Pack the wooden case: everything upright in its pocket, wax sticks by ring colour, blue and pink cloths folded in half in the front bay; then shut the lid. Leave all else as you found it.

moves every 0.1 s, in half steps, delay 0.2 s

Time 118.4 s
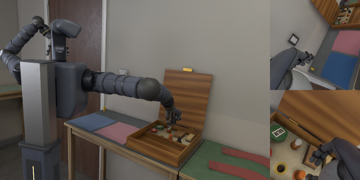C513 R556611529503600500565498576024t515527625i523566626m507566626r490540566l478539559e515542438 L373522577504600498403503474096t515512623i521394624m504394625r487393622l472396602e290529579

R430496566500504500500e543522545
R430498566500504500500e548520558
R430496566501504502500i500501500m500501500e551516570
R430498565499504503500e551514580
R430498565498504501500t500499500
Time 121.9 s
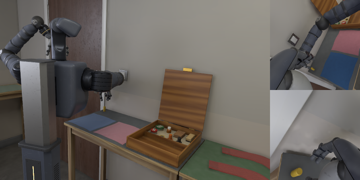C513 R440617653500600499587500550035t514522625i523572626m507572626r490540566l478539559e469559579 L372522577504600498403503474096t515512623i521394624m504394625r487393622l472396602e290529579

R502536499e496532495
R500532500e495534493
R502526499
R500520500t501501500m499499500
R500518500
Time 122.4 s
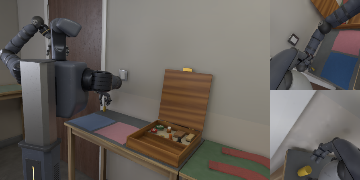C513 R440627653500600500587500550035t514522625i523572626m507572626r490540566l478539559e467565578 L372522577504600498403503474096t515512623i521394624m504394625r487393622l472396602e290529579

R499518498i500499500
R500516500
R500510500
hold
hold
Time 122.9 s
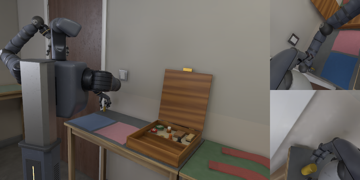C513 R440632653500600500587500550034t515523625i523571626m506571626r490540566l478539559e466568577 L372522577504600498403503474096t515512623i521394624m504394625r487393622l472396602e290529579

hold
Rt500506500i500493500m500494500
hold
Rt500506499i500493499m500494499
Rt500505499i500493499m500494499
Rt500504500i500494500m500494500
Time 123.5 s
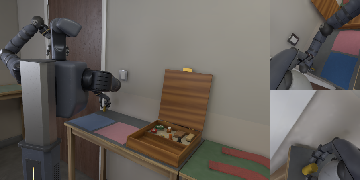C513 R440632653500600500587500550022t515528625i523564626m506566626r490540566l478539559e466568577 L372522577504600498403503474096t515512623i521394624m504394625r487393622l472396602e290529579

hold
R500502500t500498500i500501500m500495500
Rm500494500
Rt500503499i500497499m500499499
Rt500509498i500494499m500500499l501500499
